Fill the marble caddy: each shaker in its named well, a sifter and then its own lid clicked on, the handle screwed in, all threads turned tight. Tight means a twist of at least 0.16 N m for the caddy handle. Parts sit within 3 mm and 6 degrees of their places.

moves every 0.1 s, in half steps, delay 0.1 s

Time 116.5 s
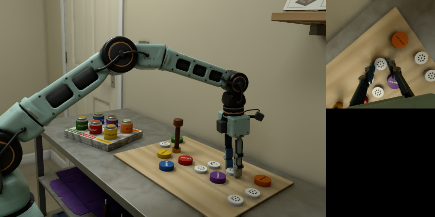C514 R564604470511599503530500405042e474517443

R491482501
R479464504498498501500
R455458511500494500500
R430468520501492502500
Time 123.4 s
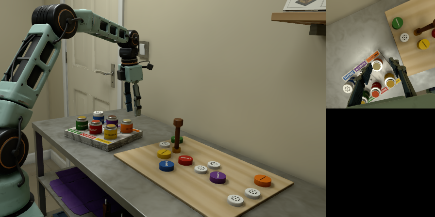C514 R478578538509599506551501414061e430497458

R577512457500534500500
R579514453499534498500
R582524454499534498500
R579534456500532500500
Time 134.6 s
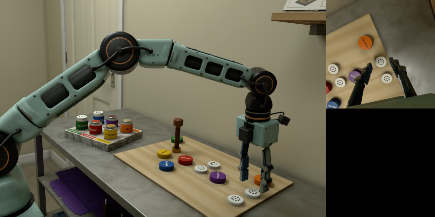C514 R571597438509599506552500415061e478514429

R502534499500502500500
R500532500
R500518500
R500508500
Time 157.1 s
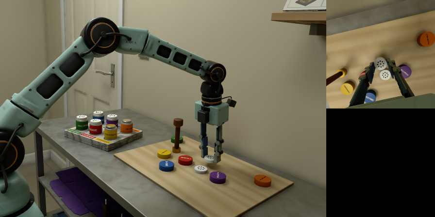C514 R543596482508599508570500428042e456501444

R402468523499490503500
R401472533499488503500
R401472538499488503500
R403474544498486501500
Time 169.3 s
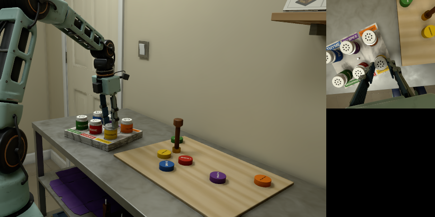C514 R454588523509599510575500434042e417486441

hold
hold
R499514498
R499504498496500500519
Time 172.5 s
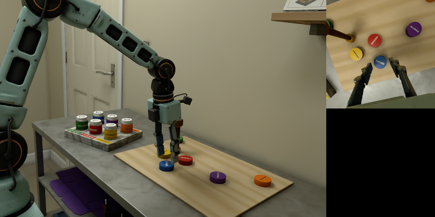C514 R510597473511599509562500422061e433486432

R497538502e508508521
R498520501e505504511
R500510500
hold
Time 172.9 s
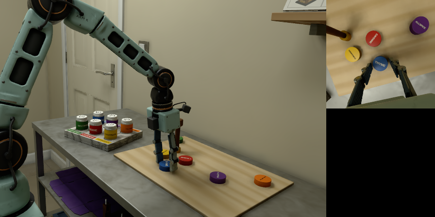C514 R509603473511599508562500422061e434487435

hold
R499500498500500500473
hold
R500500500
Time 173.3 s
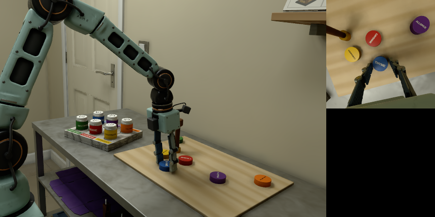C514 R509603473511599508562500422050e434487435

hold
hold
hold
hold
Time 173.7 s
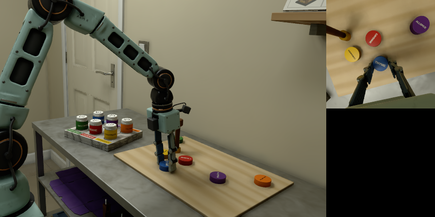C514 R509603473511599508562500422049e434487435

hold
R498474501
R497448502
R492446510500498500500
R483458522
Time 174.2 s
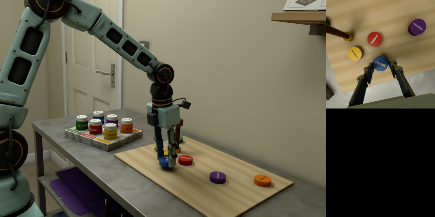C514 R509596473511599509563500422049e431485432

R465466545500496500500
R449468562500492500500
R438474574500490500500
R435478578501490502500
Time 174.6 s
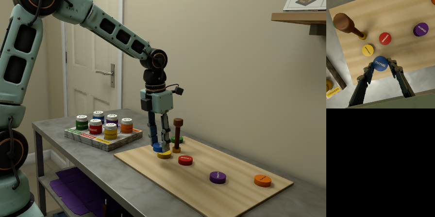C514 R500589484511599509566499425049e426484431

R434478579501488502500
R432480580500486500500
R433482582500486500500
R433482582501486502500
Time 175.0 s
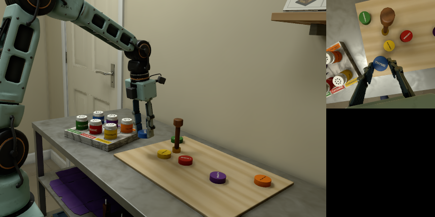C514 R485584502510599510573499431049e423484434

R431482583501484502500
R432484580501484502500
R433486582503486501500
R433486582503486501500
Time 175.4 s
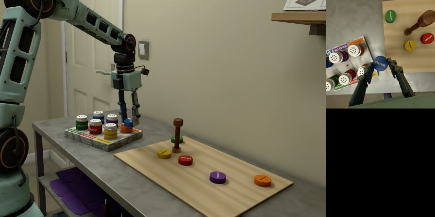C514 R470580520508599511580500440049e421486440

R434488579500486500500
R432488580500484500500e483520546
R431490583502486499500
R431490583503488501500
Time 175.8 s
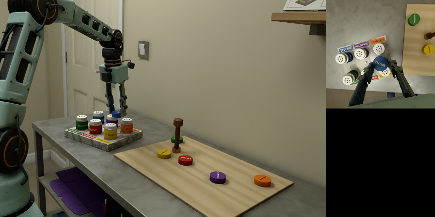C514 R456577537507599511586500449049e418491450

R433492582501488502500
R431496583501488502500
R434502579502490499500
R442506569502492499500
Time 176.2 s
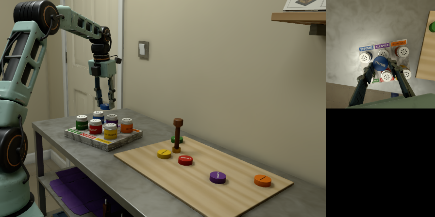C514 R441576555506599512590500457049e415499463

R460518549503494501500
R477528528
R493520511
R498506504
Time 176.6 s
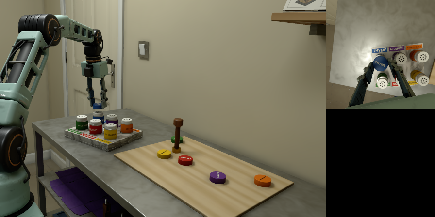C514 R433580564506599513592500460049e414504469

hold
hold
R502510496
R504522495
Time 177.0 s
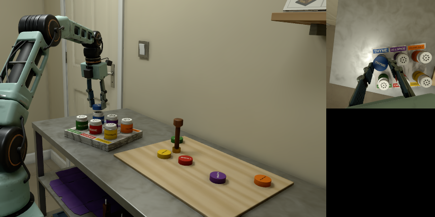C514 R433581564505599513592500460049e414504469

R502526496
R499526498
R500522500
R500518500
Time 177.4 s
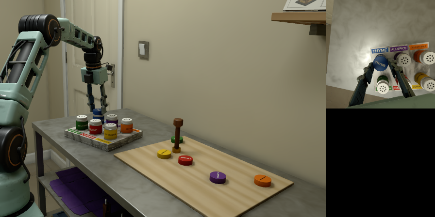C514 R433587564505599513592500460049e414504469

R500514500
R500520500
hold
hold
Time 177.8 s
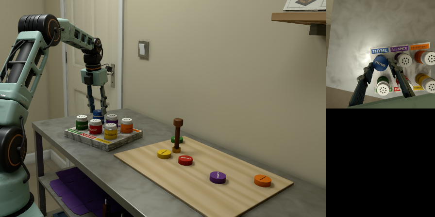C514 R433587564506599514592501460049e414504469

R501510497
R501502497497500499512
R501500497
hold
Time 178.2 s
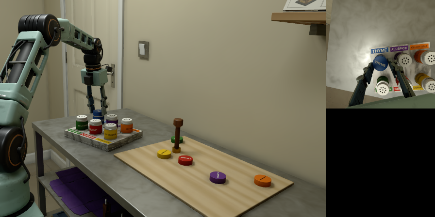C514 R433587564506599513592500460060e414504469

hold
R500496500
R503478501
R510458496
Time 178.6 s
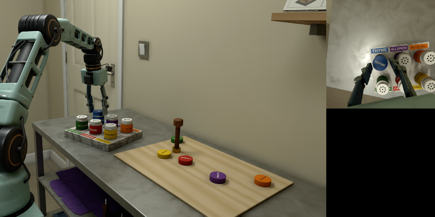C514 R433585564506599513592500460061e414503468

R531462490
R557478481498502501500
R581492476498504501500
R598496468500506500500
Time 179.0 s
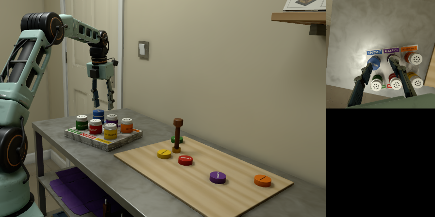C514 R445579560506599513591500459061e419502466

R606502465500508500500
R604506466500508500500
R602510467500508500500
R601510466500508500500
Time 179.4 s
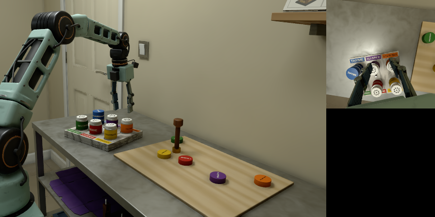C514 R467581553506599513589501454061e427501464

R604512466499508498500
R604514466499510498500
R602518467500510500500e538520505
R600516468500508500500
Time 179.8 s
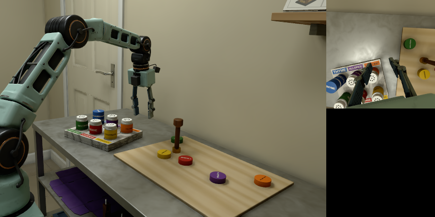C514 R490584545507599512585501447061e437505464

R600520468499506498500
R602524467499506498500
R596528469502506499500
R584532472502506499500
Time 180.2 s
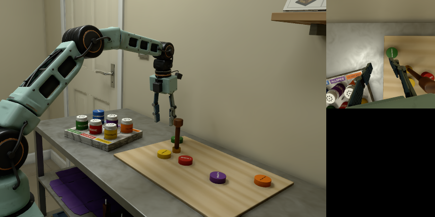C514 R512589538507599511583500444061e448512465

R558536480
R528538492
R511522498
hold
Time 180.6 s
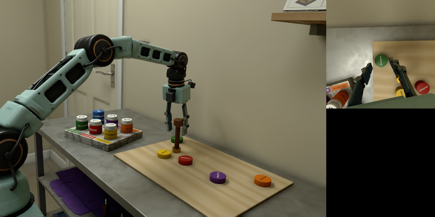C514 R520596535507599511582501442061e454516465

R500500500
hold
R498504501
R498520501499502498500
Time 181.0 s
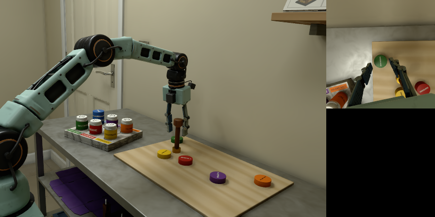C514 R520596535508599511582500442061e453516465

R499538503
R499538503
R501524502
R500510500
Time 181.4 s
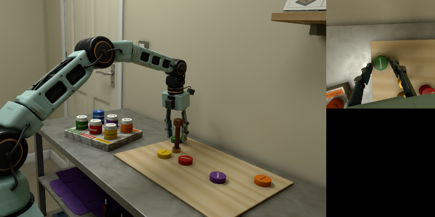C514 R520603536509599511581499442061e453518466

R500504500
hold
R500500500500500500473
hold
hold
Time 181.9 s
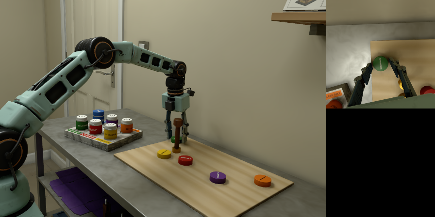C514 R520603536509599511581499442055e454518466

hold
hold
hold
hold
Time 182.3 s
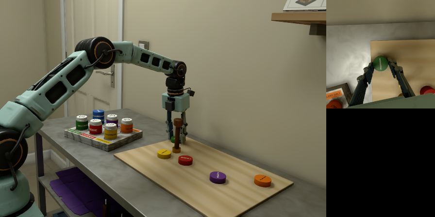C514 R520603536509599511581499442049e454518466

hold
R498472501
R493442500500498500500
R477424500500494500500
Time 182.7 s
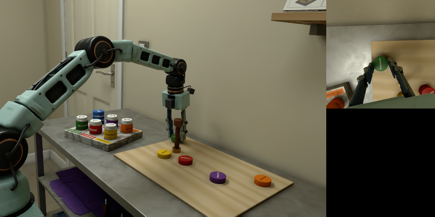C514 R520597536509599511582499442048e453516465

R458420505500492500500
R435428505500490500500
R417442507500488500500
R404456508498488501500
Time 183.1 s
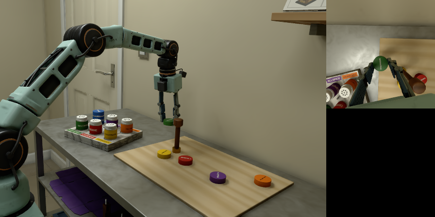C514 R507582537508599513586499448048e444506461

R399466508498488501500
R397480508498486501500
R395486509499484503500
R393490510499484503500
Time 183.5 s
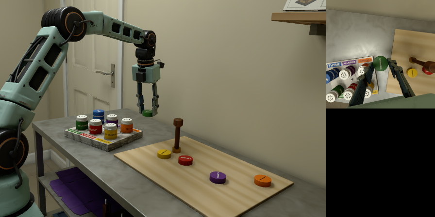C514 R484577539507599513591499458048e433497456

R393494510498484501500
R393498510500484500500
R390500509501484502500
R390500509501486502500
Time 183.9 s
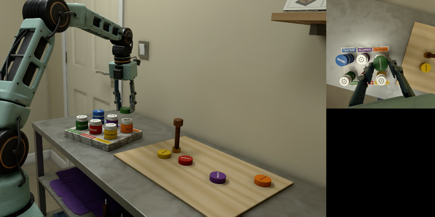C514 R460576541505599514595500469048e423492451

R393502510498486501500
R393504510498486501500
R396504510501488502500
R395504509501490502500
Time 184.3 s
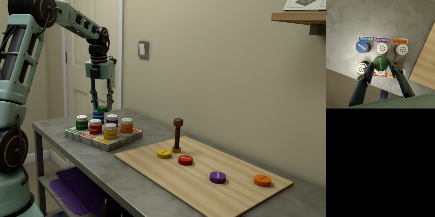C514 R437576543503599514598500479048e416489449

R404508508498492501500
R426520506498494501500
R455526504501496502500
R480518503501498502500
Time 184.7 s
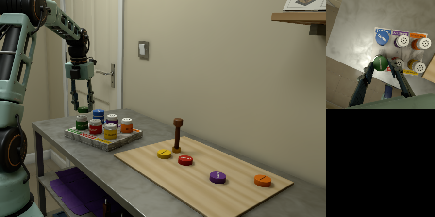C514 R421580544503599514599500483048e412490449

hold
hold
hold
R502510499
R504522500
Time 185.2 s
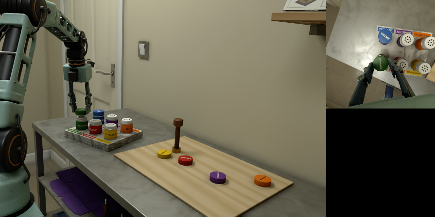C514 R420581544502599514599500483048e412490449

R504526500e494504506
R502526499
R500522500
R500518500
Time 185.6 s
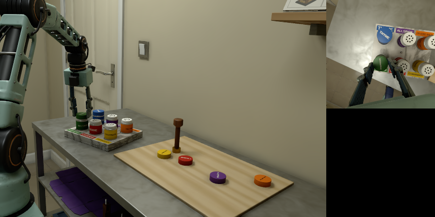C514 R420587544502599514599500483048e411490451

R500518500
R500522500
hold
hold
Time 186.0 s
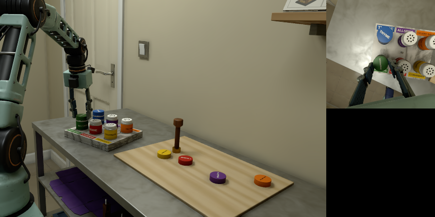C514 R420587544503599515599500484048e411490451

R502510499
R502502499498500501512
R500500500
R500498500
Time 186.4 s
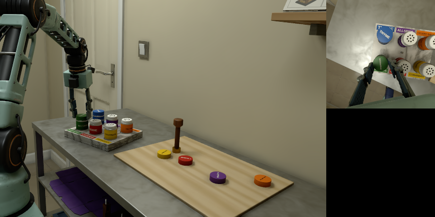C514 R420587544502599514599500484056e411490451

hold
R502496499
R505478497
R512462493500502500500
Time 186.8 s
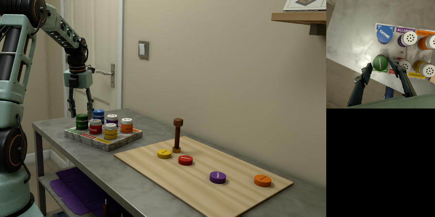C514 R421586544502599514599500484061e411490450

R530466479500504500500
R552482466500504500500
R573490450500508500500
R585494443498510501500
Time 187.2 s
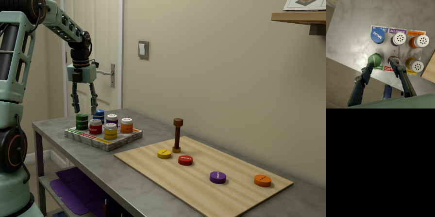C514 R429580538503599515598500481061e414487443

R590498440498512501500
R593502438499514498500
R590502440499514498500
R589502438497514499500
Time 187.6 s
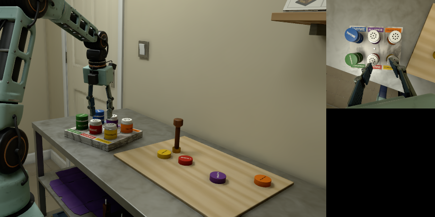C514 R449580525504599514596500471061e418484435

R591504439500516500500
R590506440500516500500
R591506439499516498500
R593506438499518498500
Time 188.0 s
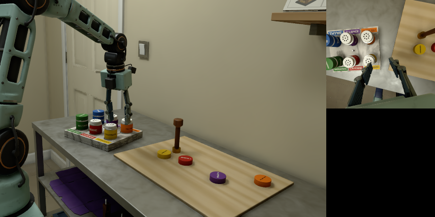C514 R469581511505599514592501460061e421483431

R590506440499518498500
R590508440497518499500
R590508440498516501500
R591508439500516500500
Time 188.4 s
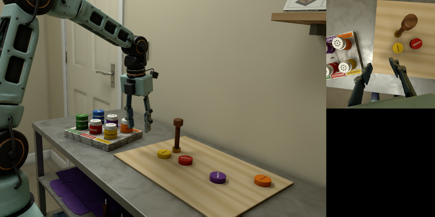C514 R489582498507599512586500448061e426484431

R590510440499518498500
R591510439499518498500e528510515
R590510440499516498500
R591512439499516498500
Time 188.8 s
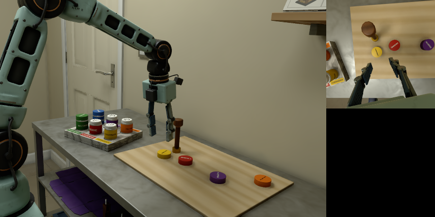C514 R509584484508599511578501438061e434486434

R590512440501514497500
R591514439501514497500
R591514439500514500500
R590518440500512500500
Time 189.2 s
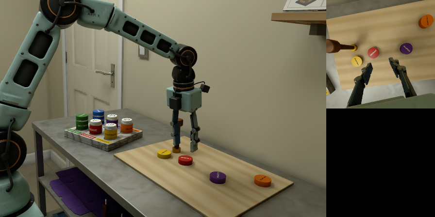C514 R529587471509599510571500430061e445491436

R586522442499510498500
R580524446501510497500
R557530462
R531534478501504497500
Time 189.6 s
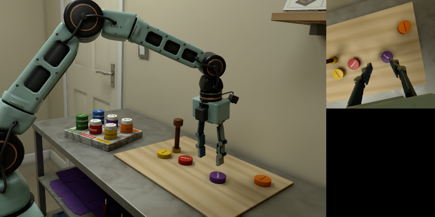C514 R547592459510599510565501424061e458498436

R512522493499502498500
hold
hold
hold
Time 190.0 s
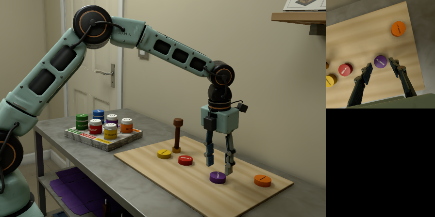C514 R549596457510599509565500424061e459500436

R498522501
R498542501499500498500
R499540503
R499524503
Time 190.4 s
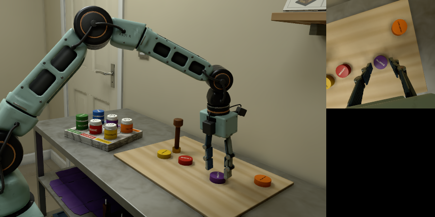C514 R549601457511599509565500424061e460501437

hold
R500502500
hold
R500500500500500500473
hold
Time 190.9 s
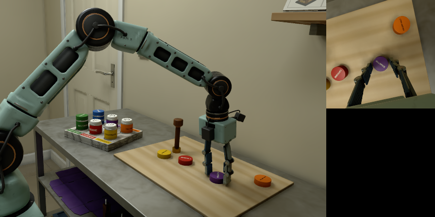C514 R549603458511599509565499424061e461501437

hold
hold
hold
hold
